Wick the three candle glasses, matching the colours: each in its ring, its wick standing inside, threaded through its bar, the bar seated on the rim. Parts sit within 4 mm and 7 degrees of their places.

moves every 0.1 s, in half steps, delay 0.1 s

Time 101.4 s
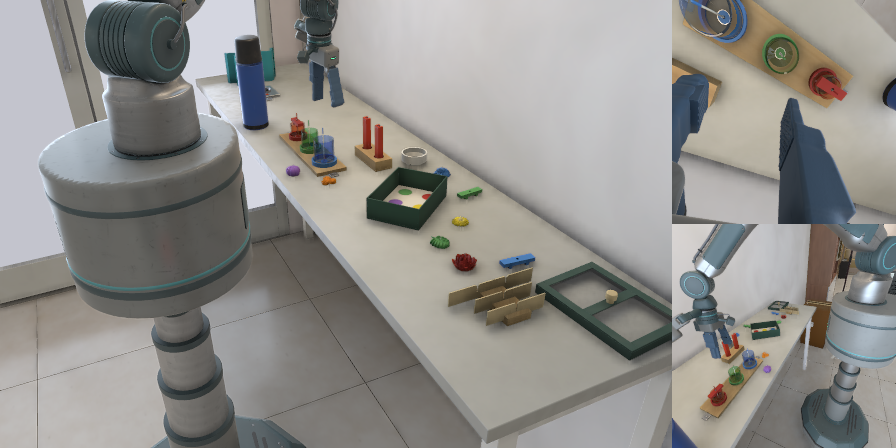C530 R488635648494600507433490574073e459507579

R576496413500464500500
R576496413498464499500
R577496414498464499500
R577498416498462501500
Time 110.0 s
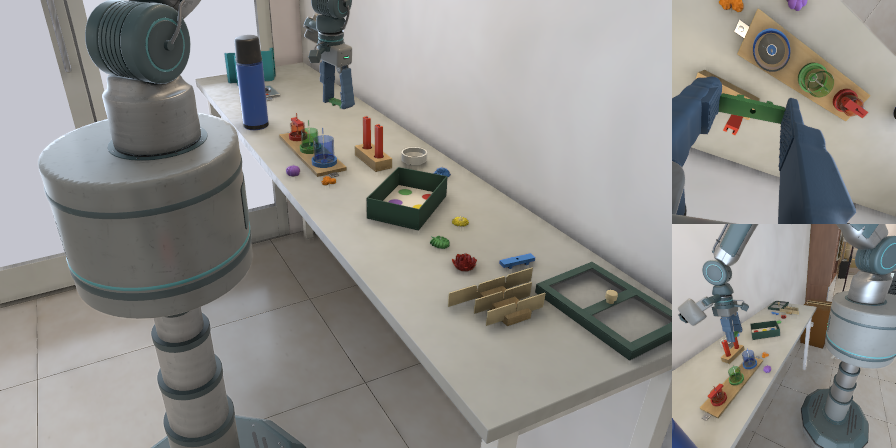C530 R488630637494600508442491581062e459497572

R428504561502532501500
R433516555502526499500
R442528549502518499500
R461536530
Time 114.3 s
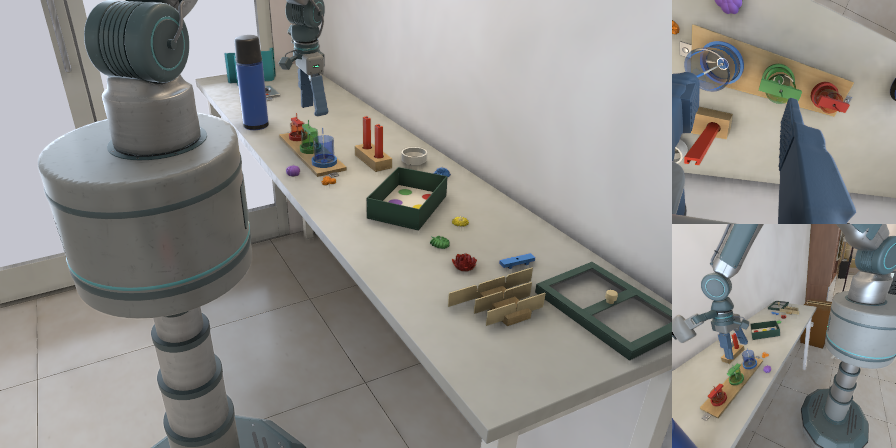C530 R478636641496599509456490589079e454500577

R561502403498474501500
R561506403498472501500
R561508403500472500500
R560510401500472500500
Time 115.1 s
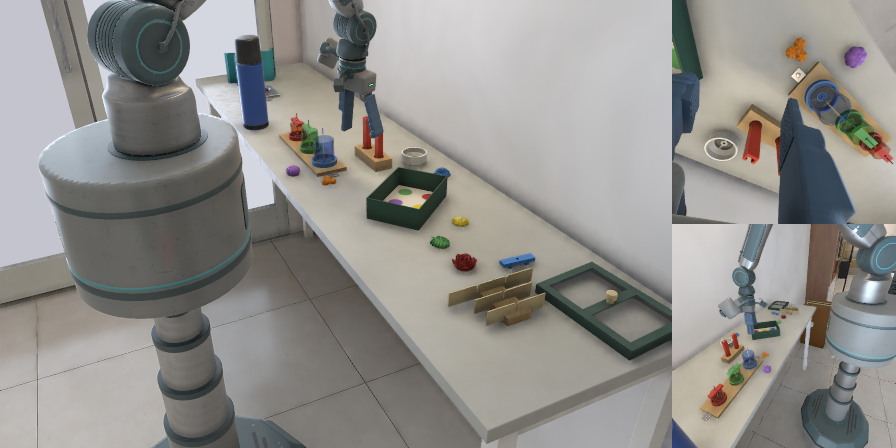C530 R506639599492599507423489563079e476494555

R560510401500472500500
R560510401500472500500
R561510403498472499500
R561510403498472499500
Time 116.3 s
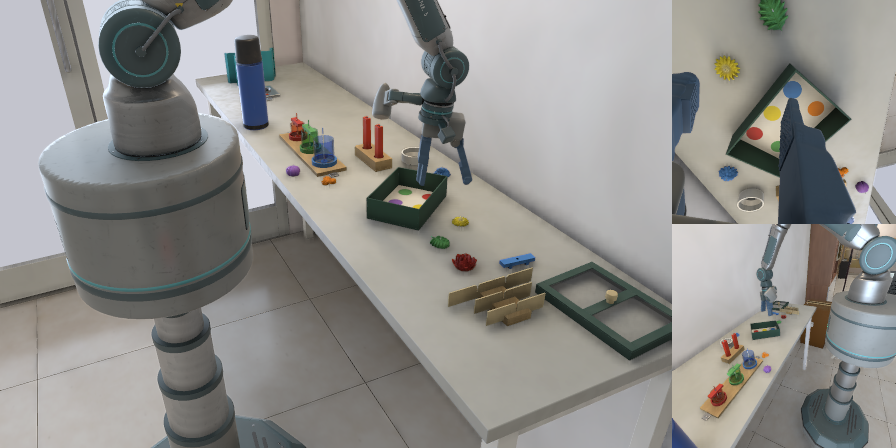C530 R546647538488599501401488505079e503504521

R559510405498472499500
R559510405498472501500
R561512404500474500500
R561514404499476498500
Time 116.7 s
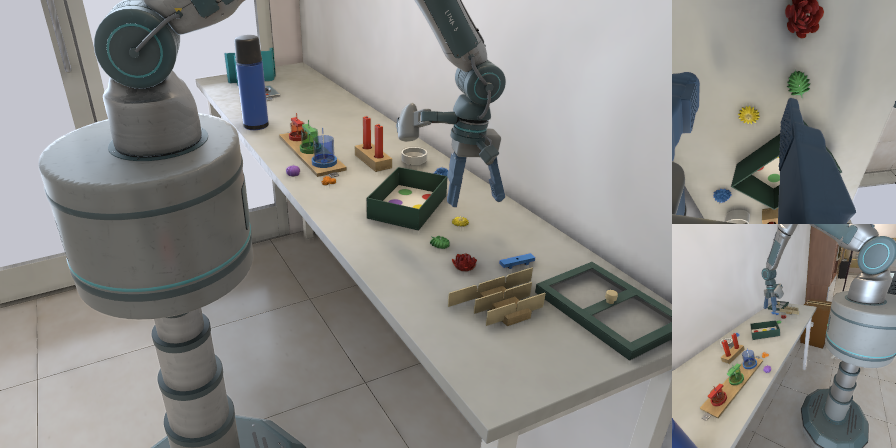C530 R559650517488599499402488484079e509511509

R556520408498482499500
R552524416498488499500
R541528434498492499500
R525528459
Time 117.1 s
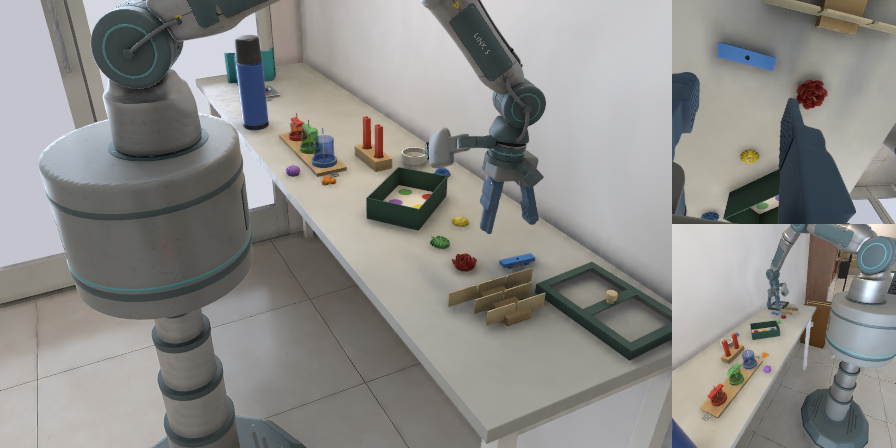C530 R572655499488599497405488472079e514522498

R511520482
R503508497
hold
hold
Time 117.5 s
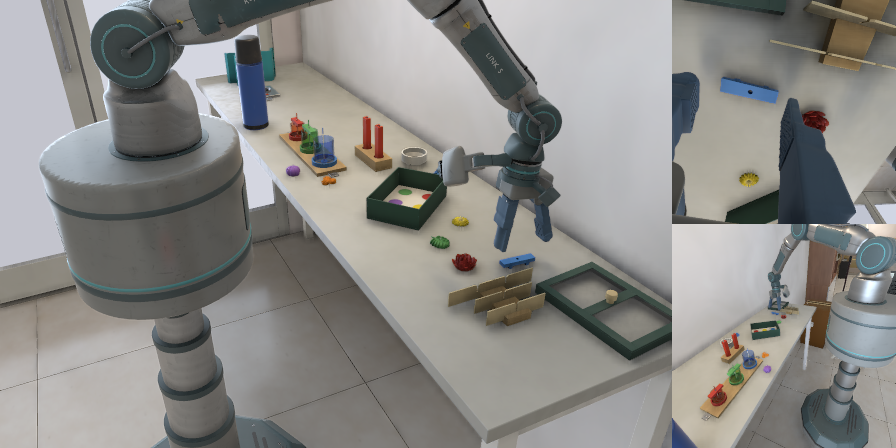C530 R574659495488599497405488471079e515526497

hold
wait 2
R495496504
R495496506
hold
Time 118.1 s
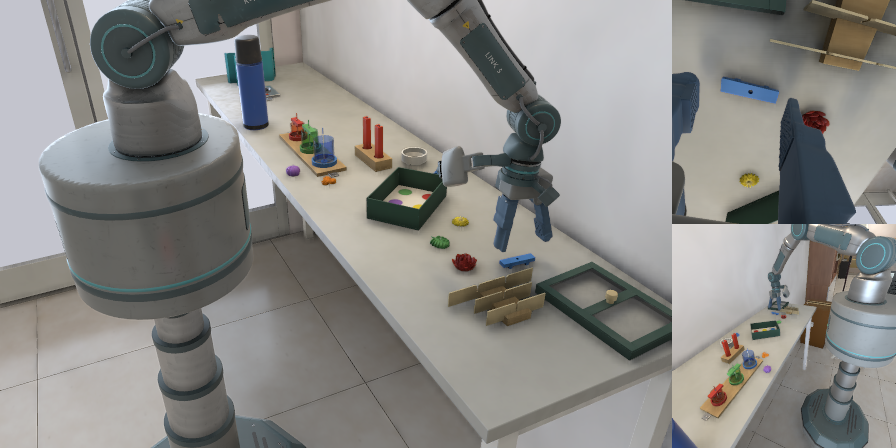C530 R574659495489599496405488471079e515525498

hold
hold
R498510501
R498524499
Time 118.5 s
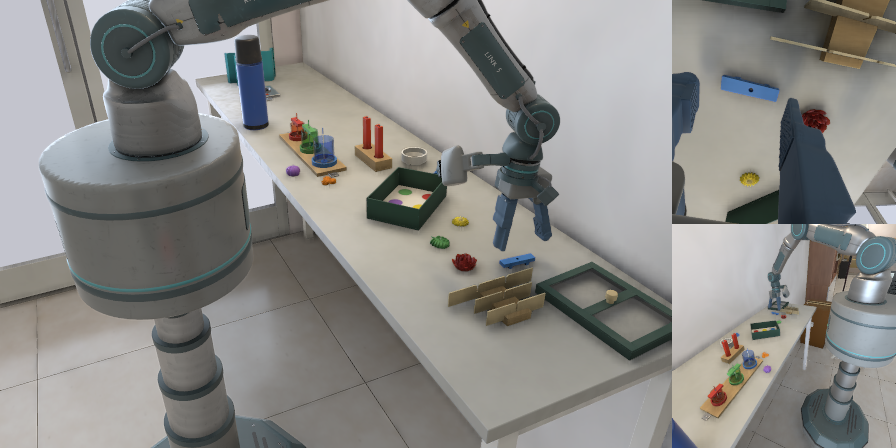C530 R574659495489599496405488471079e515525498

R498538499
R499542498
R498536501
R498522501
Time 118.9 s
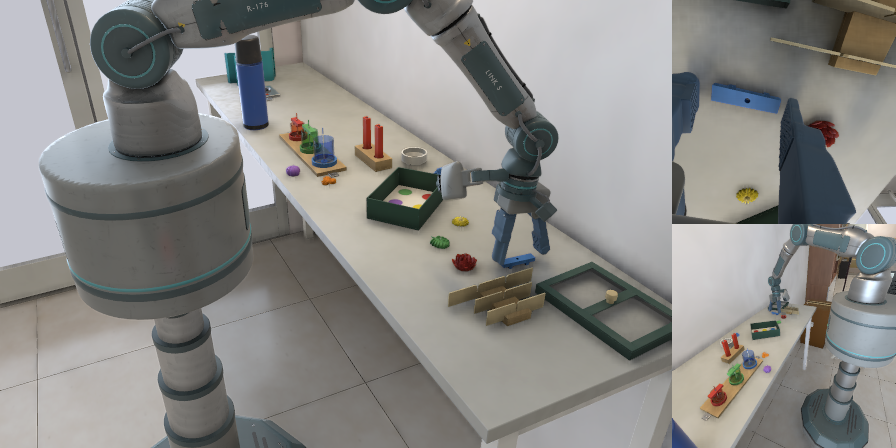C530 R574668495488599496405488471079e517533497

R498510501
hold
hold
R496498501500500500484
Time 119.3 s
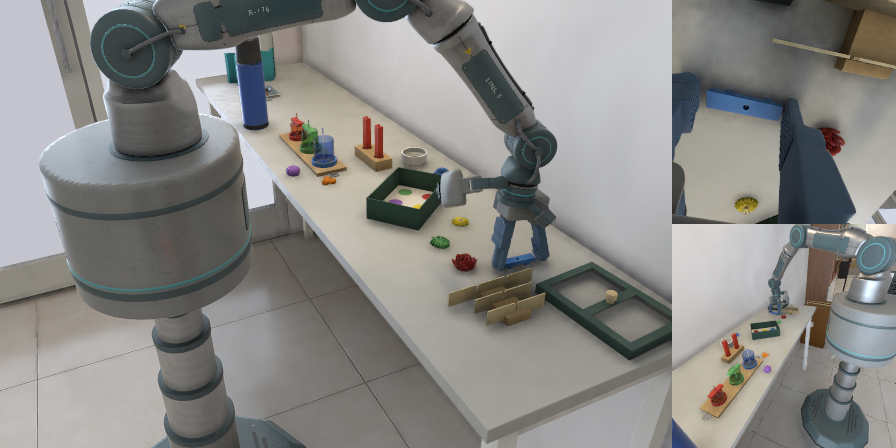C530 R574670495488599496405488471079e517535497

hold
hold
R499496502
R499494502
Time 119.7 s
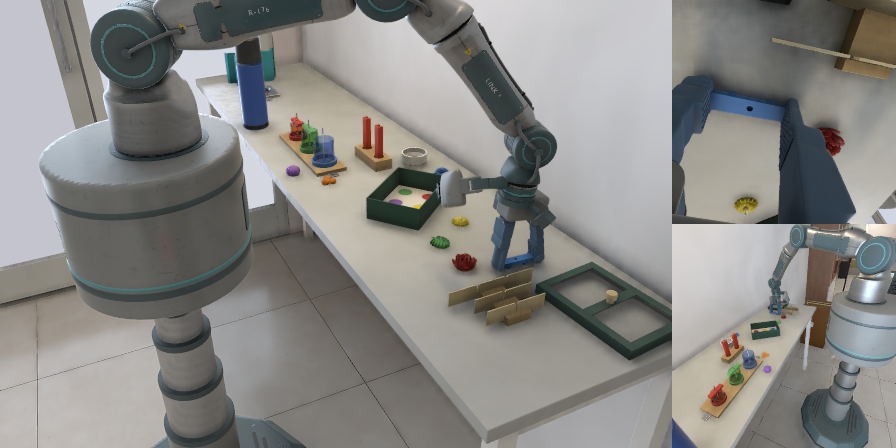C530 R574670495488599496405488471069e517535497

R498486501499500498493
R498476501499500498504
R496460501
R496450501
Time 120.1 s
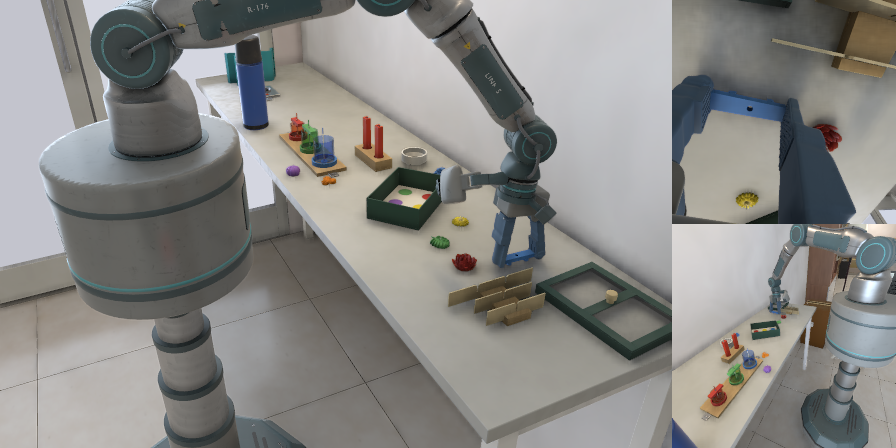C530 R574666495489599496405489471069e516531497

R496452501
R496466501
R498482501
R498492501
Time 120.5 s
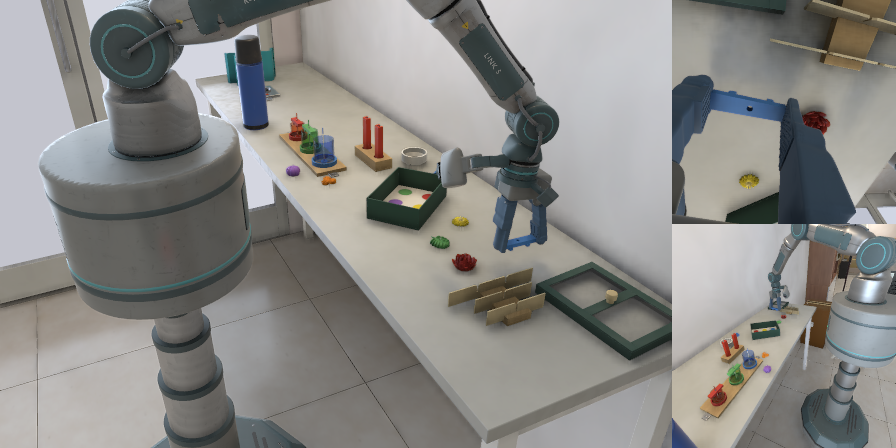C530 R574659495489599496405488471069e515525497

hold
hold
R489494514
R479492529500502500500
R464486553500504500500
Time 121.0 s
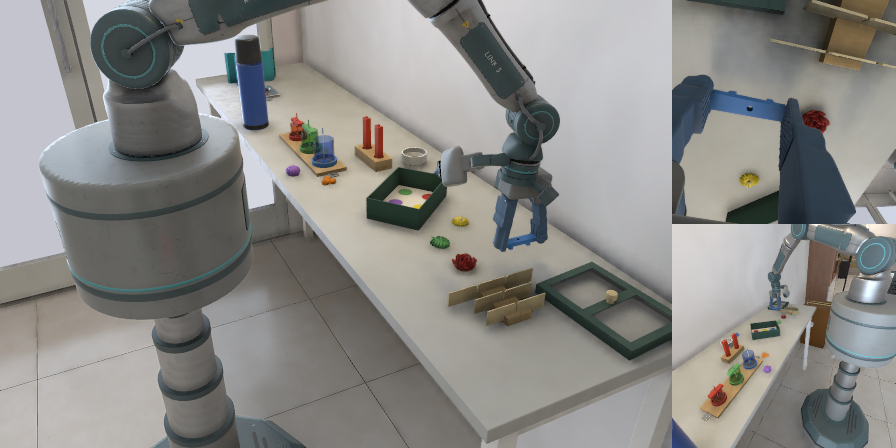C530 R573658496489599496405488472069e514524499

R452482571500508500500
R443478582500516500500
R438478587502522501500
R437478590502528501500
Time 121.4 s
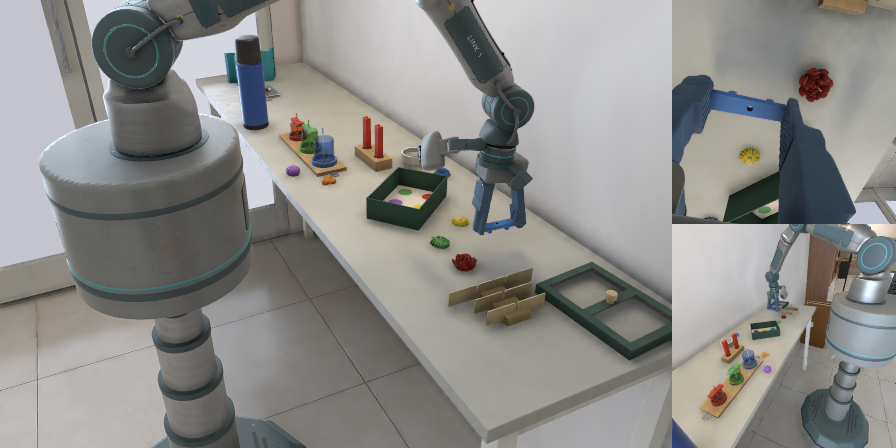C530 R565656509489599496403489478069e511517506

R437480590502532501500
R437478590501532502500
R438478592501532502500
R438478592502532499500
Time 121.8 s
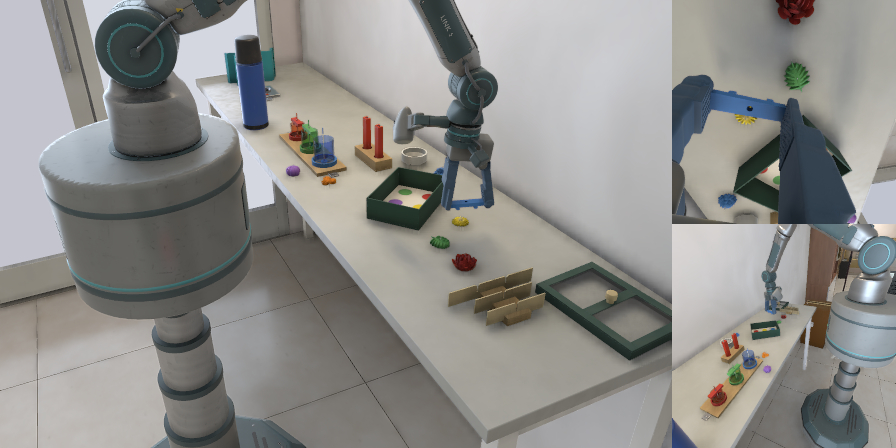C530 R550651530488599499401488503069e504506519

R437480590502532499500
R437478590502532501500
R437478590502532501500
R437478590502532501500
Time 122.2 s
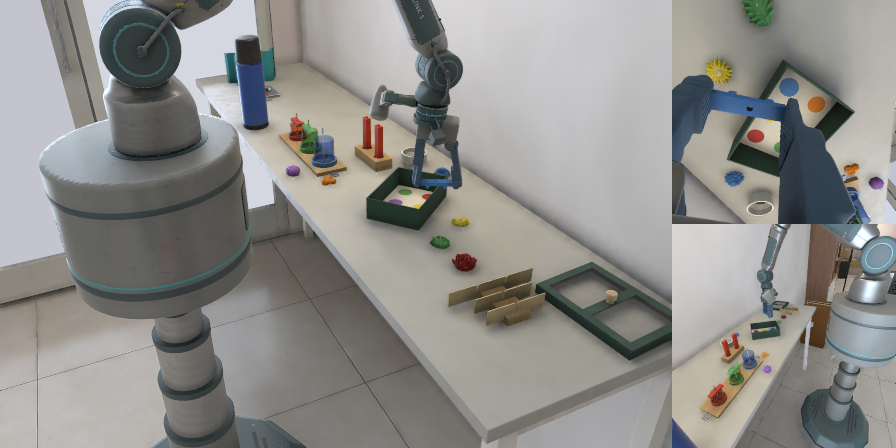C530 R539647546489599502403489524069e499501528

R439478589501532502500
R439478589500532500500
R439478589502532499500
R438478587502530501500
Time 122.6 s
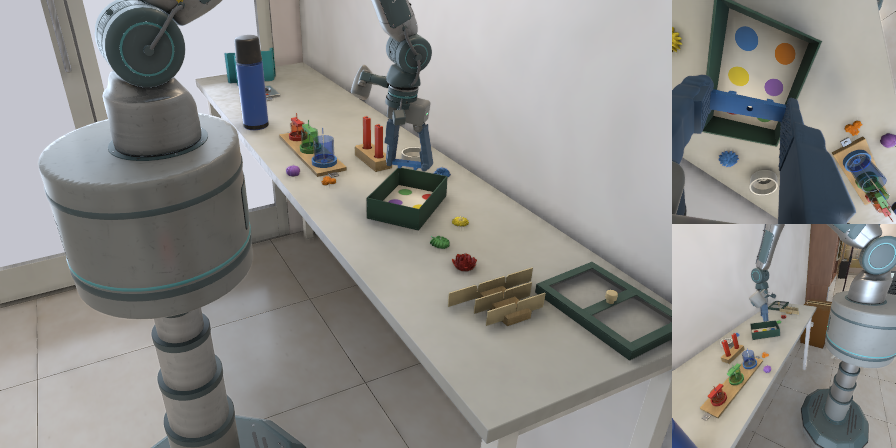C530 R524643568490599504413489549069e488495542

R438478587502532501500
R438478587502532499500
R438478587502532499500
R438478587502532501500
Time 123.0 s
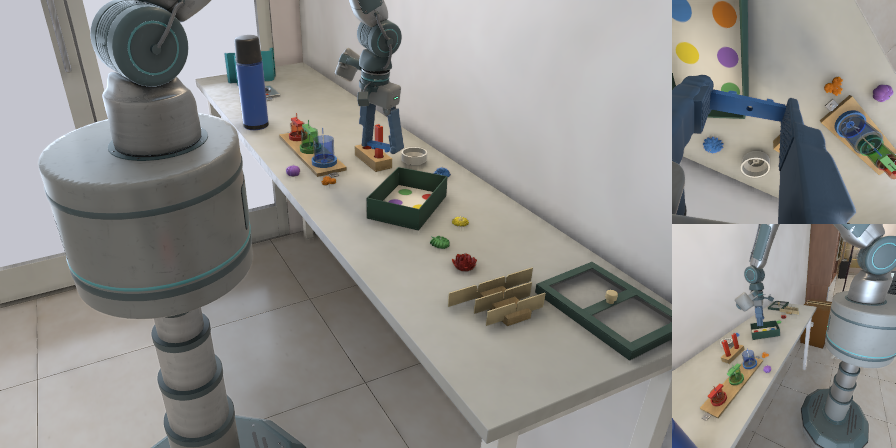C530 R513639584491599506425489565069e481493549

R440478587502532501500
R438480585502532501500
R438480587502530501500
R438480587502528499500
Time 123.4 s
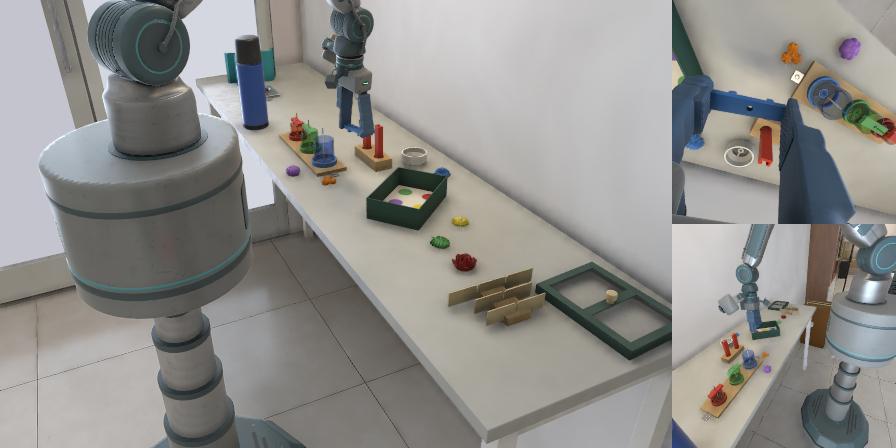C530 R498635605493599509445489583069e468491560

R440484587500526500500
R443492582500520500500
R448502572502514501500
R462510549
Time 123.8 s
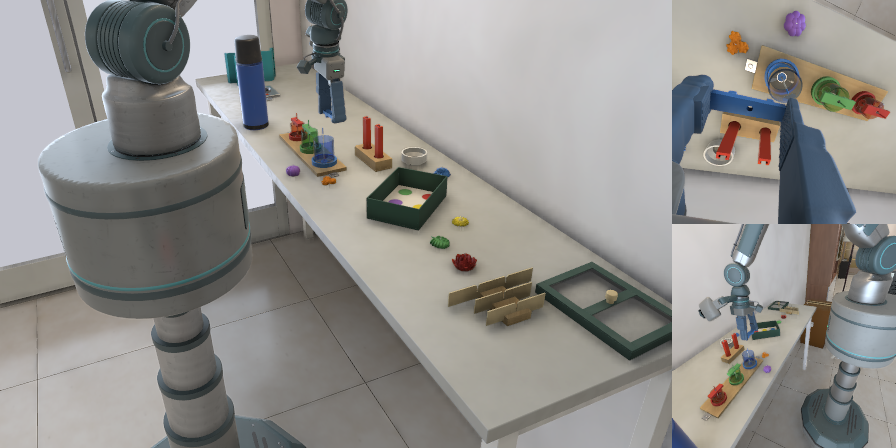C530 R488633622495599509459489590069e461492567

R479514527
R492510509
hold
hold
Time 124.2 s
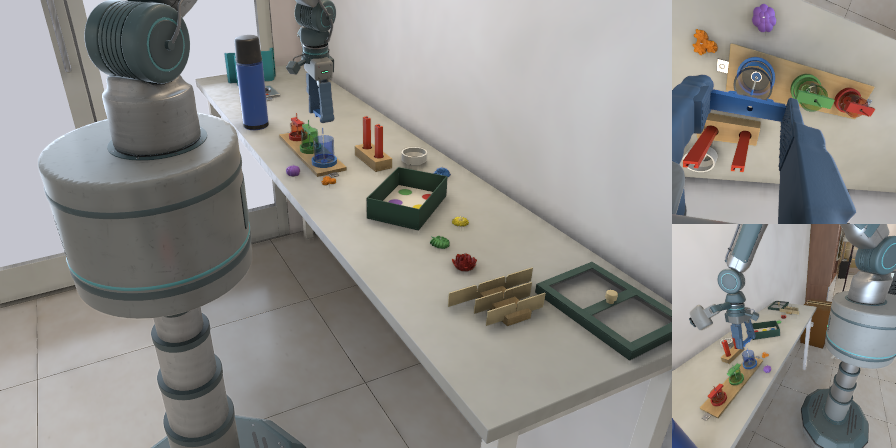C530 R482636629494599510461488591069e458495571

hold
hold
hold
R500498494
hold
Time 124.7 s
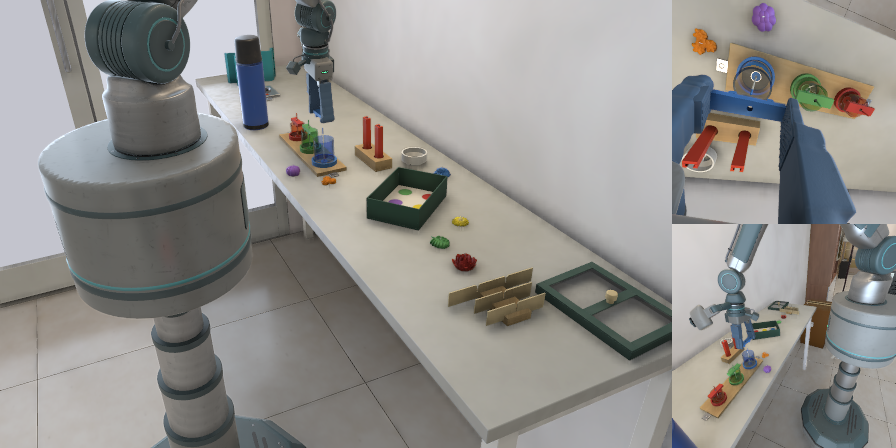C530 R482636629494599511461488591069e458495571

hold
hold
R499510498
R499524496
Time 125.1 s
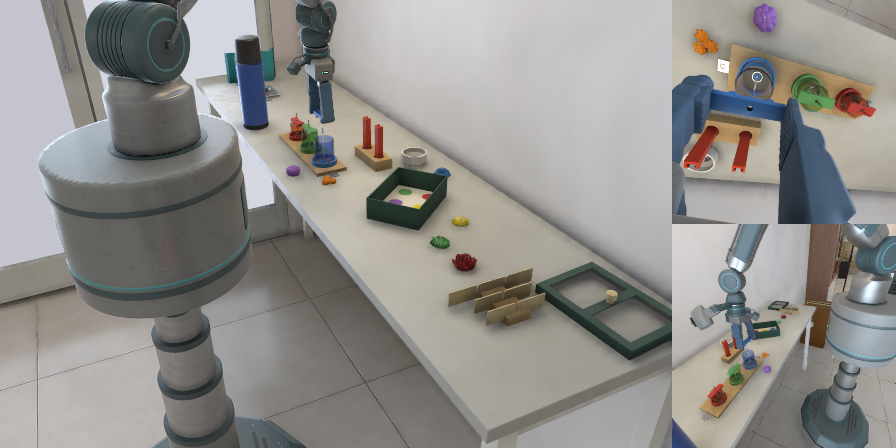C530 R483636629494599511461488591069e458495571

R499532496
R499532496
R499528498
R499526498
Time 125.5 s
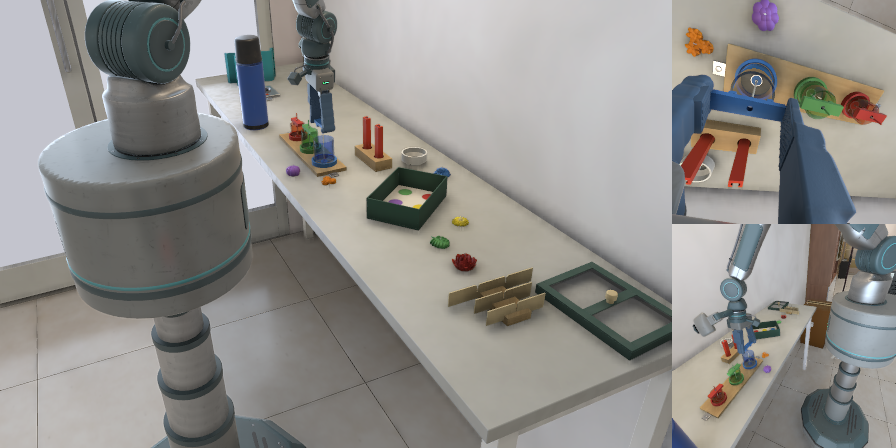C530 R483644629494599511461488591069e460501574

R499524498
R499524496
R499522498
R499518498
